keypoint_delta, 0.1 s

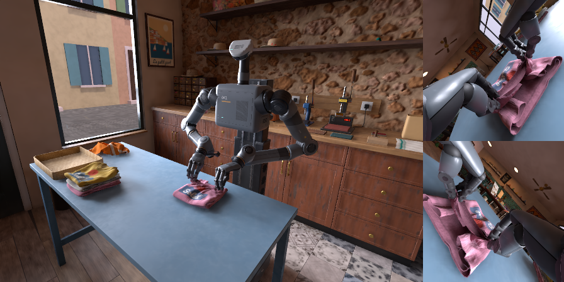R -77 513 1005, -25 89 -38, -17 -42 -89, 0, tips 16 38 123, 24 52 125, 6 50 126, -13 48 121. L 47 514 925, -27 90 -35, 79 42 45, 1, tips 16 -36 124, 24 -53 126, 6 -53 126, -13 -47 121. Base. Camera 562, 1 30 95, 100 -2 0

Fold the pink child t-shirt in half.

R498502499501499500501500500t505533483i498478489m500486492r500500500 L500501498497498498504502502t505464482i498525488m500513493r500500500 B500500500
